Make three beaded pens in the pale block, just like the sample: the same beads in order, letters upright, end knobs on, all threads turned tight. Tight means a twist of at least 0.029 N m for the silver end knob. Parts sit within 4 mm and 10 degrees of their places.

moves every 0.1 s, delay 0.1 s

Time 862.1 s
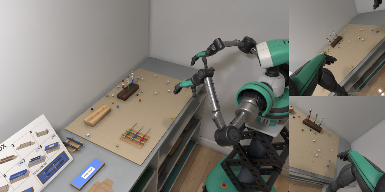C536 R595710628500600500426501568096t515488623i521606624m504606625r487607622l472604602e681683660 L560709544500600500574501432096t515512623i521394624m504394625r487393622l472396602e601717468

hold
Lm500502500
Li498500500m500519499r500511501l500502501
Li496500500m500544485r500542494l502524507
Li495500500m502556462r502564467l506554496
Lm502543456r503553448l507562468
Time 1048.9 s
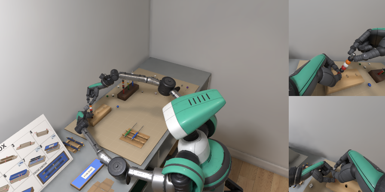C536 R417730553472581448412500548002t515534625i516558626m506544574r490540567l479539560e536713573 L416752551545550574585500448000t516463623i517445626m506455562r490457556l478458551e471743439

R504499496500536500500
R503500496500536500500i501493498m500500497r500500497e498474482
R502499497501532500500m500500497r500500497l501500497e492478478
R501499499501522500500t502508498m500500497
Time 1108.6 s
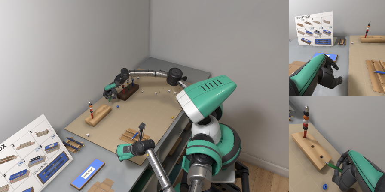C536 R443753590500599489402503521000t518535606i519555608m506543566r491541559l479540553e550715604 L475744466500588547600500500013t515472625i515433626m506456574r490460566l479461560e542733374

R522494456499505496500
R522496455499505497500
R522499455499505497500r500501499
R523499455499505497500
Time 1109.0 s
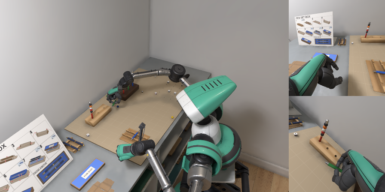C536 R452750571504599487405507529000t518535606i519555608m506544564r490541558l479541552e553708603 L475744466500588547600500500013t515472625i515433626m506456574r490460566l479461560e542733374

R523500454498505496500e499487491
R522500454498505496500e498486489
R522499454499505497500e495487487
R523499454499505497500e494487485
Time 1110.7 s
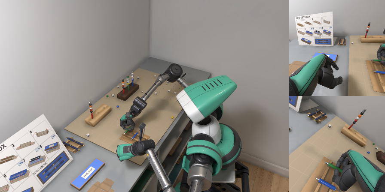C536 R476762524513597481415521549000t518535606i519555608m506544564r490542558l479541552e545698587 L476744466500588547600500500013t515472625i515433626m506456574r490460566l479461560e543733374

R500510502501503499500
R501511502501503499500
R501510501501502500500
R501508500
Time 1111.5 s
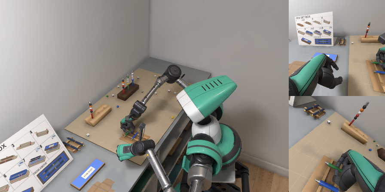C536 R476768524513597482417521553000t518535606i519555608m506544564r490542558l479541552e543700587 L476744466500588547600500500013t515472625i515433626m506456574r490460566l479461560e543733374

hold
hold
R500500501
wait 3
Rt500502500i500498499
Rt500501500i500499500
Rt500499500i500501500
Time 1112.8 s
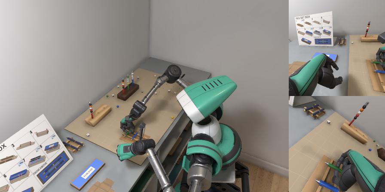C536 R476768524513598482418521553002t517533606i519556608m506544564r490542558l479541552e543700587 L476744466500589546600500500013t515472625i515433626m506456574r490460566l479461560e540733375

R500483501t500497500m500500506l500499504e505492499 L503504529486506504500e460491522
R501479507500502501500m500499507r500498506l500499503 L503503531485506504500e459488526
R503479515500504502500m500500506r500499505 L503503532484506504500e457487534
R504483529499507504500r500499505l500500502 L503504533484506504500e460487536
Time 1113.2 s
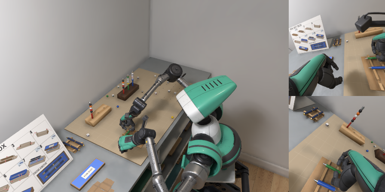C536 R476762526512598482418520554010t517529606i518564608m506544570r490541560l478540555e546697587 L476746478498596526599505490013t515472625i515433626m506456574r490460566l479461560e524729384

R504488542498510507500r500500502 L504505534484507505500
R506491549498511508500m500500501r500500502 L504505534484507505500
R507490551498512508500l500500502e532504529 L504504533484506504500
R506490551499512508500e532507527 L503505532484506504500
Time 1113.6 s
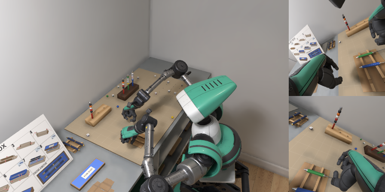C536 R478757542500598479424514564010t517529606i518565608m506544573r490540565l478540557e556698598 L478748492493600503597508479013t515472625i515433626m506456574r490460566l479461560e508723402

R506490550499512508500e530517529 L503505532484507505500
R506491551498513508500l501500501e529521527 L503505533484507505500
R506491552498513508500 L504505533484506504500e490483549
R506490551499513508500e528521520 L504506533484506504500e497477548
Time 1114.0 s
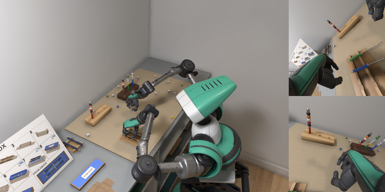C536 R480752564484596477436507577010t517529606i518565608m506543574r490540566l478540559e570704611 L479750505485597479594507468013t515472625i515433626m506456574r490460566l479461560e499717423

R507490550499513508500l500499501e526524518 L504506532484507505500e502476547
R506491549499512508500 L504505531485507505500e506477546
R506491547499512507500 L503505529486506504500e509480544
R505492541499511507500 L503505526488505504500
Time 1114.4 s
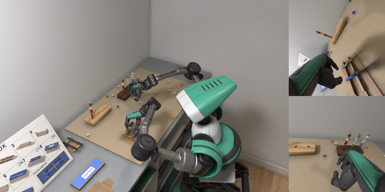C536 R482748587468592480451503587010t517529606i518565608m506543574r490540566l479539560e583713619 L480753519476588458591504458013t515472625i515433626m506456574r490460566l479461560e499707444

R504493535499509506500 L502504522490505503500
R503495527499507504500 L502503516492504502500
R502496519500505503500 L502502511494502502500
R501498509500503502500 L501501506
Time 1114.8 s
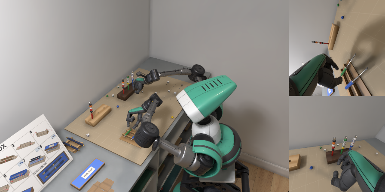C536 R483745601458589483463501593010t517529606i518565608m506543574r490540566l478539560e590719621 L481754527470579447588501452013t515472625i515433626m506456574r490460566l479461560e502705459

hold
L500500499500501500500
hold
hold
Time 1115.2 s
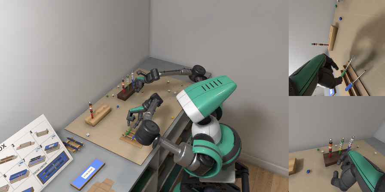C536 R483744605456588484466500594010t517529606i518565608m506543574r490540566l478539560e591719621 L481754530468576444587500451013t515472625i515433626m506456574r490460566l479461560e503705461

hold
Rt500500502i499501502
Rt501494509i498509511
Rt501479517i497524517
Rt500469516i498533513
Rt499469509i500527505
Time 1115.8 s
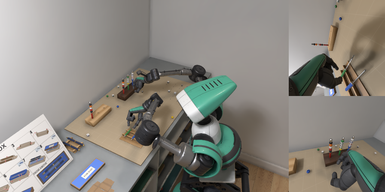C536 R483744605456588484466500594022t518522615i515575620m506543574r490540566l478539560e591719621 L481754529468576444587500450013t515472625i515433626m506456574r490460566l479461560e503705461

Rt498477501i501516499
Rt498488498i501507498
Rt498495498
hold
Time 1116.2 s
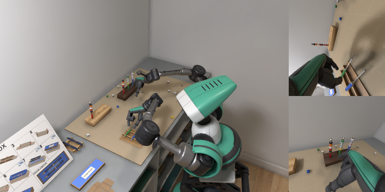C536 R483744605456588484466500594067t517491624i515603624m506543574r490540566l478539560e591719621 L481754529468576444587500451013t515472625i515433626m506456574r490460566l479461560e503705461

Ri500501500
Rt500510502i500488502
Rt500515502i500482502
Rt500517501i500483501
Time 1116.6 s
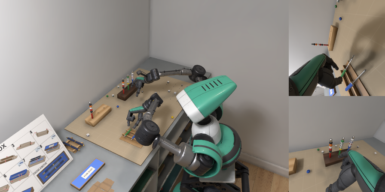C536 R483744605456588484466500594069t515490623i515603624m506543574r490540566l478539560e591719621 L481754529468576444587500451013t515472625i515433626m506456574r490460566l479461560e503705461

Rt500512500i500488500
Rt500511500i500488500
Rt500512500i500487500
Rt500513500i500488500
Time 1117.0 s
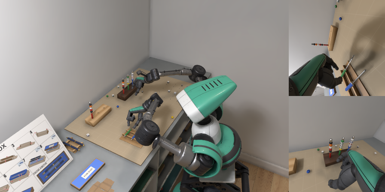C536 R483744605456588484466500594040t515508624i515583625m506543574r490540566l478539560e591719621 L481754529468576444587500451013t515472625i515433626m506456574r490460566l479461560e503705461

Rt500511500i500488500
Rt500509500i500495500
Rt500509500i500495500
Rt500500499i500497499l500500499
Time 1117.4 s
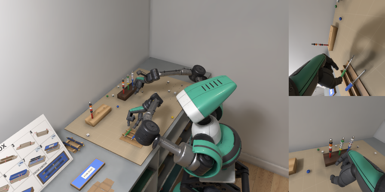C536 R483744605456588484466500594020t515522625i515569625m506543574r490540566l478539560e591719621 L481754529468576444587500451013t515472625i515433626m506456574r490460566l479461560e503705461

Rt500504499i500491499m500500498r500500498l501501498
Rt500503500i500498500m500500501r500499500l501500500
Rt500504500i500499500m499500500r500499500
Rt500499501i500502501m500500501r500500501l500500501
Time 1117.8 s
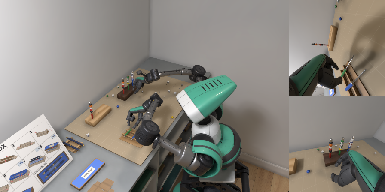C536 R483744605456588484466500594012t515526624i515563625m507543573r490540565l479539559e591719621 L481754529468576444587500451013t515472625i515433626m506456574r490460566l479461560e503705461

Rt499500500i499500500
Rt500504499i500495499m500500499r500501499l500500499
Rt500501500i500501500m500500501r499500500l501500500 L497502498
Rr500500501l500500501 L491507494
Rm500500501r500500501l500500501 L488512491
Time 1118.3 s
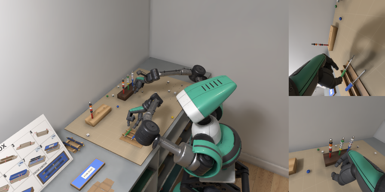C536 R483744605456588484466500594008t515530624i515562625m506543573r490540565l479539559e591719621 L481755529468576444587500451013t515472625i515433626m506456574r490460566l479461560e503705461

L488515490501500500500
L492515492
L496512495
L499508498
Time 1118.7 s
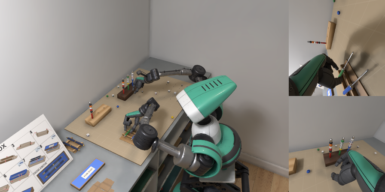C536 R483744605456588484466500594012t515528624i516565625m506543574r490540566l479539560e591719621 L476761525468577444587500451013t515472625i515433626m506456574r490460566l479461560e500708457

hold
L500501500
hold
hold
hold
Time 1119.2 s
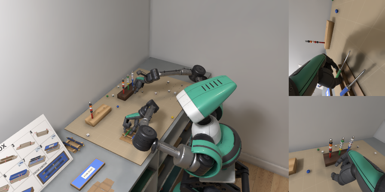C536 R483744605456588484466500594012t515528624i516565625m506543574r490540566l479539560e591719621 L475763525468577444587500451013t515472625i515433626m506456574r490460566l479461560e500709456

Lt500493500i500506500
hold
Li501506500
Lt500494500i501506500
Lt500494500i501506500
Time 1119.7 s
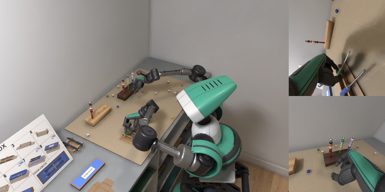C536 R483744605456588484466500594012t515528624i516565625m506543574r490540566l479539560e591719621 L475763525468577444587500451004t515466625i515439626m506456574r490460566l479461560e500709456

Lt500499499i500506500
Lt500496499i500503499
L500498500t501491497i501508497m500500499r500500499l500500499
L500490500t502485495i502512495m500500497r500500497l500500497e503493500
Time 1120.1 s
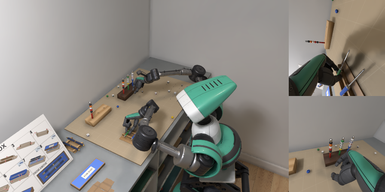C536 R483744605456588484466500594012t515528624i516565625m506543574r490540566l479539560e591719621 L475763525468577444587500450000t514464625i516443626m506456574r490460566l479461560e500709456

L500482500t503483494i503515494l501500497e504490498
L496478504504499499500t502484494i503515494m500500497r500500497e503492497
L491479509509498497500t502485495i503516494m500500497r500500497l501499497
R500499500 L486484514513497496500m500500497r500500497
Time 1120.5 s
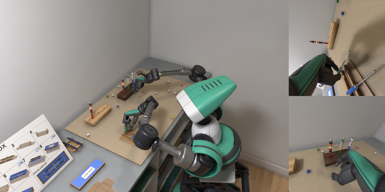C536 R483744605456588484466500594012t515528624i516565625m506543574r490540566l479539560e591720621 L474756527470579447587501451000t514462624i517443626m506456571r490460563l479461557e501706456

L483490517516496495500m500500497r500500497
L482492518517496495500m500500497r500500497l500500498
L482493518517497495500
L483493518518497495500m500500497r500499497l500500498
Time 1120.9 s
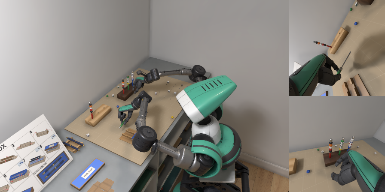C536 R483744605456588484466500594012t515528624i516565625m506543574r490540566l479539560e591719621 L467752535479592466590505457000t514462624i517443626m506456567r490460560l479460554e500708455

L483493518518496495500
L482494518517496495500t503485495m500500497l500499499e497508501
L482494518517496495500m500499498r499499499l500499499e498506500
L482494518518496495500
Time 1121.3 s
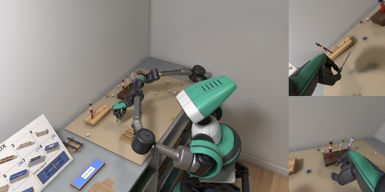C536 R483744605456588484466500594012t515528624i516565625m506543574r490540566l479539560e591720621 L460749544488599490593508464000t514462624i517443626m506456564r490459557l479460552e498712454

L483493518518496495500
L483494518518496495500m500500499r500499499l500499499
L483494518518496495500
L483494518517496495500
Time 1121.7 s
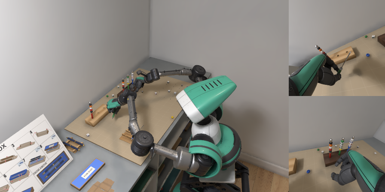C536 R483744605456588484466500594012t515528624i516565625m506543574r490540566l479539560e591720621 L452747553496599516596508472000t514462624i517443626m506455563r490458557l478459551e497717455

L483495518517496496500
L483495518518496496500
L482495518518496495500t504485495r500499499
L482496518518496495500e500508506
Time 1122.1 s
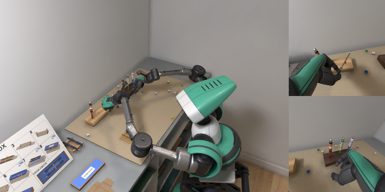C536 R483744605456588484466500594012t515528624i516565625m506543574r490540566l479539560e591720621 L445744562502591541598507479000t514462624i517443626m506455563r490458556l478458551e496722458

L484497518517496495500e500509508
L484497518517496495500e501512509
L484499518517496495500
L485498515515496496500
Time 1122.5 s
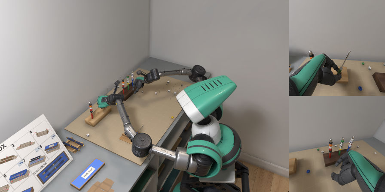C536 R483744605456588484466500594012t515528624i516565625m506543574r490540566l479539560e591720621 L437743571506578563599503486000t515462624i517443626m506455563r490457555l478458551e496727462

L488501513512497497500
L491501510510498498500
L494501507507498498500
L497500503504499499500
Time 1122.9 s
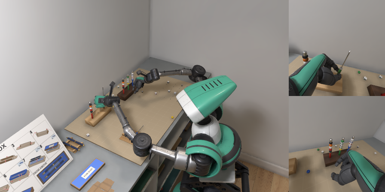C536 R483744605456588484466500594012t515528624i516565625m506543574r490540566l479539560e591719621 L433743576508566575599500490000t515462624i517443626m506455563r490457555l478458551e497731466

hold
hold
hold
hold
L500507498500500499500
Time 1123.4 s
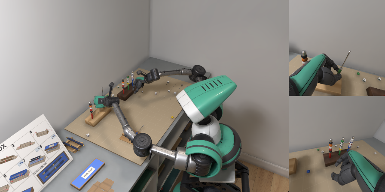C536 R483744605456588484466500594012t515528624i516565625m506543574r490540566l479539560e591719621 L432743577507564576600500490000t515462624i517443626m506455563r490457555l478458551e497732467

L501514497499500497500
L501515497
L500513499
L500513499
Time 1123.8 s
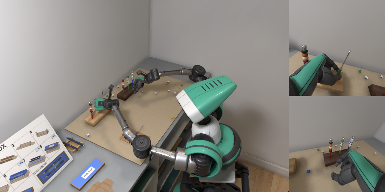C536 R483744605456588484466500594012t515528624i516565625m506543574r490540566l479539560e591719621 L432748576509565576599497490000t515462624i517443626m506455563r490457555l478458551e497734466

L500514500
L500514500
L501511500
L501506500t504486495
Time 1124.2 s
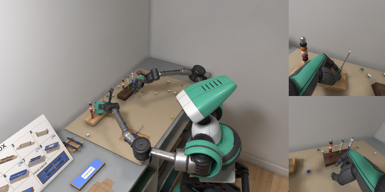C536 R483744605456588484466500594012t515528624i516565625m506543574r490540566l479539560e591719621 L432754576509565576600497490000t515462624i517443626m506455563r490457555l478458551e497737465

L501502500
hold
hold
Lt503489497i501512496
Lt501496499i500504499
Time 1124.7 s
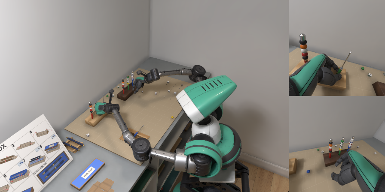C536 R483744605456588484466500594012t515528624i516565625m506543574r490540566l479539560e591719621 L432755576509565576600497491000t515462624i517443626m506455563r490457555l478458551e497738465

Lt500501500i500499500
L500498499t500501500i500499500
L500494492t500502500i500498500e497495491
L501488484t500502500i500498500
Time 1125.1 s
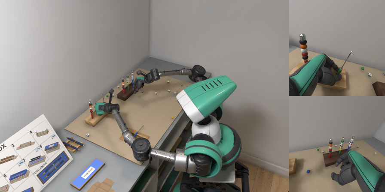C536 R483744605456588484466500594012t515528624i516565625m506543574r490540566l479539560e591719621 L432755576509565576600497490001t515464625i517441626m506455563r490457555l478458551e497738465

L511483480t500506499i499495499m500500502r500501501l500501501
L524481484500502500500t500507499i499494499r500501502
L533490502499507501500t500506500m500501507r500502506l500501504
L539501520499512501500i499498500m500501504r500501504l500501504
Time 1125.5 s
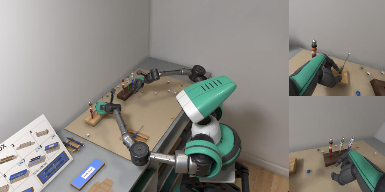C536 R483744605456588484466500594012t515528624i516565625m506543574r490540566l479539560e591720621 L437749569509565576599498490008t515468624i516437625m506455564r490458556l478459551e494736454

L546507524498516501500m500501507r500503505l501502506e501502505
L549507516498517502500m500500505r500501505l501501504e499502500
L551505504498517502500m500500505l501501504e498504490
L552505494498516501500r500499503e498505483
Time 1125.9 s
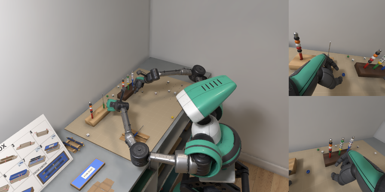C536 R483744605456588484466500594012t515528624i516565625m506543574r490540566l479539560e591719621 L457751577523567571595500469012t515472625i515434626m507457571r490461563l479461557e494736455

L552503489498516502500e499504480
L552503487498516502500e499504481
L552504487498516501500e499504483
L552504487498515501500e500504485
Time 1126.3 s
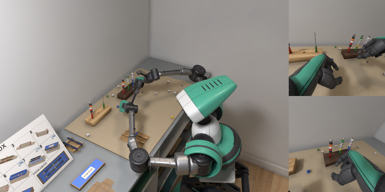C536 R483744605456588484466500594012t515528624i516565625m506543574r490540566l479539560e591719621 L480753573536570562585502448012t515472625i515434625m507457574r490460566l479461559e494738447

L552503486498515501500e500503488
L553502486498516501500e500502490
L552503487498516501500e500502493
L552503487498515502500e501501496
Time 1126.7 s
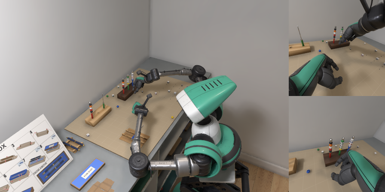C536 R483744605456588484466500594012t515528624i516565625m506543574r490540566l479539560e591720621 L503755567547573550572501430012t515472625i515434625m507457574r490460566l479461559e493740441

L552504487498515502500e500501498
L550503487498515501500e500501501
L544503489498513501500e500501503
L538501491499511501500e500500504
